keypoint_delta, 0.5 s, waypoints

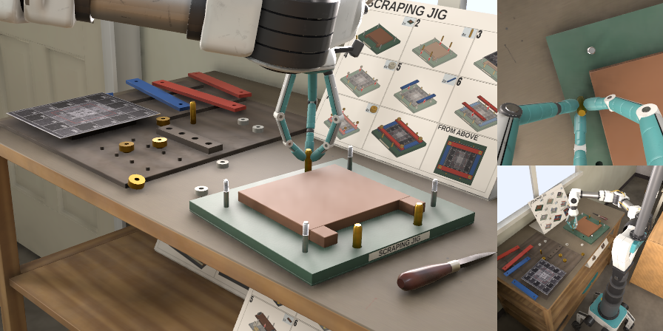R 99 451 1233, 0 100 0, -15 0 -99, 7, tips 0 -8 199, 9 6 199, -9 5 199. Base. Camera 508, 0 36 93, 100 0 0

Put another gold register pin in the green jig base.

R500510500499500492501500507t500504498i488496496m512497496
